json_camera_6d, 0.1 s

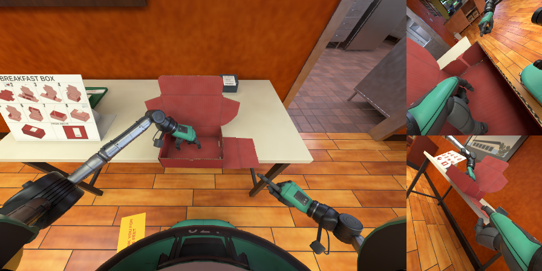R 279 237 564, -31 25 92, -57 -82 4, 0, tips 26 84 88, 27 143 97, 5 41 64, -10 38 59, -21 38 54. L -66 57 633, 1 61 79, -100 6 -4, 54, tips 15 1 124, 15 -94 125, 6 -44 74, -10 -41 66, -21 -39 60. Base. Head 0 48. Camera 1349, 0 -62 -79
{"right": {"position": [0.279, 0.237, 0.564], "rotation": [-0.765, 0.508, -0.396, -0.567, -0.823, 0.040], "gripper": 0.000, "thumb": [0.026, 0.084, 0.088], "index": [0.027, 0.143, 0.097], "middle": [0.005, 0.041, 0.064], "ring": [-0.010, 0.038, 0.059], "little": [-0.021, 0.038, 0.054]}, "left": {"position": [-0.066, 0.057, 0.633], "rotation": [0.073, 0.787, -0.613, -0.997, 0.061, -0.040], "gripper": 0.054, "thumb": [0.015, 0.001, 0.124], "index": [0.015, -0.094, 0.125], "middle": [0.006, -0.044, 0.074], "ring": [-0.010, -0.041, 0.066], "little": [-0.021, -0.039, 0.060]}, "base": [0.000, 0.000, 0.000], "head": [0.001, 0.836]}

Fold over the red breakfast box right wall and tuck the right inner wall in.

{"right": {"position": [0.276, 0.250, 0.594], "rotation": [-0.764, 0.509, -0.397, -0.569, -0.821, 0.042], "gripper": 0.000, "thumb": [0.026, 0.084, 0.088], "index": [0.027, 0.143, 0.097], "middle": [0.005, 0.040, 0.064], "ring": [-0.010, 0.038, 0.058], "little": [-0.020, 0.038, 0.055]}, "left": {"position": [-0.069, 0.070, 0.642], "rotation": [0.077, 0.778, -0.624, -0.997, 0.075, -0.029], "gripper": 0.039, "thumb": [0.021, -0.004, 0.126], "index": [0.016, -0.092, 0.126], "middle": [0.006, -0.043, 0.074], "ring": [-0.010, -0.040, 0.066], "little": [-0.021, -0.039, 0.059]}, "base": [0.000, 0.000, 0.000], "head": [0.002, 0.836]}
